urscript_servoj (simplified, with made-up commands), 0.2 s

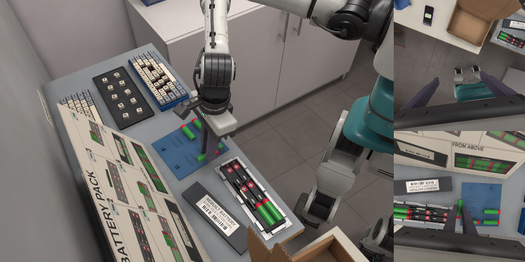R joints -18 98 13 118 87 -79 61, 378 -436 58, 11 -8 -99, -50 -87 1, 15. L joints 141 30 -93 108 -41 97 -100, 291 92 326, 0 0 -100, 0 -100 0, 128. Torso joints 390. Base. Camera 766 -168 719, -51 -39 -77, -52 85 -8
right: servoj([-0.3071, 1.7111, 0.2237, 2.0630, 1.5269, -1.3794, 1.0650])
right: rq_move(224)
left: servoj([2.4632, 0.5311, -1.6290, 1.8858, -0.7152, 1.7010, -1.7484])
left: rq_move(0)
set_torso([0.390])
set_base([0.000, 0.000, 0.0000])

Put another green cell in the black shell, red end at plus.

right: servoj([-0.4234, 1.8608, 0.2750, 2.1332, 1.5546, -1.2359, 0.7804])
right: rq_move(234)
left: servoj([2.4627, 0.5321, -1.6287, 1.8861, -0.7150, 1.7007, -1.7486])
set_base([0.000, 0.000, 0.0003])
